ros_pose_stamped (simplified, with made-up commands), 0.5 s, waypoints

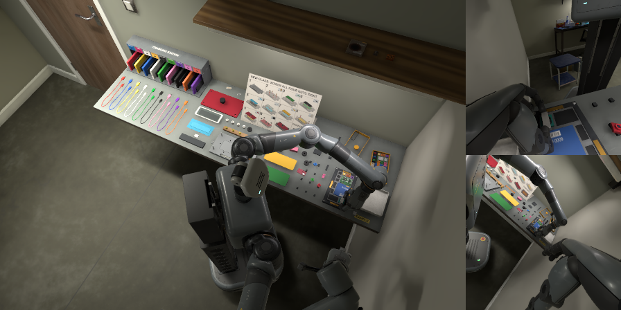R 276 -317 1180, -4 -24 -97, 65 73 -21, 96, tips 17 -13 122, 29 106 123, 6 107 125, -18 107 121. L 515 -1 830, -32 29 -90, 52 85 9, 14, tips 17 -24 108, 26 -66 109, 6 -44 68, -13 -42 61. Base. Camera 14 -427 2304, 2 48 -88, 98 -20 -8
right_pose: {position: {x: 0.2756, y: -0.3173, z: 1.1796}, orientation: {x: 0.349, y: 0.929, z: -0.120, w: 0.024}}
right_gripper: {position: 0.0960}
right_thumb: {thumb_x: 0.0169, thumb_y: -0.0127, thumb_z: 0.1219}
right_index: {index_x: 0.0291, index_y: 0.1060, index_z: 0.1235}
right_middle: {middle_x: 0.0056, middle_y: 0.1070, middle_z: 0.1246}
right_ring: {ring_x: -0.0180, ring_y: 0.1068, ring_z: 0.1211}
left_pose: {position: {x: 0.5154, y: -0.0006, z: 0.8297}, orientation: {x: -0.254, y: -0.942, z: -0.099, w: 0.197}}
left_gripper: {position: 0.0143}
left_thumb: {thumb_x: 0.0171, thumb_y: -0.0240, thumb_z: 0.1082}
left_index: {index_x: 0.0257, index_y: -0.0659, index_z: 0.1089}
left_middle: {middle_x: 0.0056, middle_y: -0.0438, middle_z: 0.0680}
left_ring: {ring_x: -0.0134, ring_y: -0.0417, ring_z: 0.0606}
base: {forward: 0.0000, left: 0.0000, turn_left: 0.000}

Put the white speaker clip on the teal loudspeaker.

right_pose: {position: {x: 0.2761, y: -0.3172, z: 1.1794}, orientation: {x: 0.349, y: 0.929, z: -0.120, w: 0.024}}
right_thumb: {thumb_x: 0.0168, thumb_y: -0.0127, thumb_z: 0.1219}
right_index: {index_x: 0.0291, index_y: 0.1059, index_z: 0.1235}
left_pose: {position: {x: 0.5153, y: 0.0003, z: 0.8146}, orientation: {x: -0.254, y: -0.942, z: -0.099, w: 0.197}}
left_gripper: {position: 0.0000}
left_thumb: {thumb_x: 0.0184, thumb_y: -0.0372, thumb_z: 0.1034}
left_index: {index_x: 0.0247, index_y: -0.0515, index_z: 0.1019}
left_middle: {middle_x: 0.0056, middle_y: -0.0449, middle_z: 0.0632}
left_ring: {ring_x: -0.0134, ring_y: -0.0427, ring_z: 0.0576}
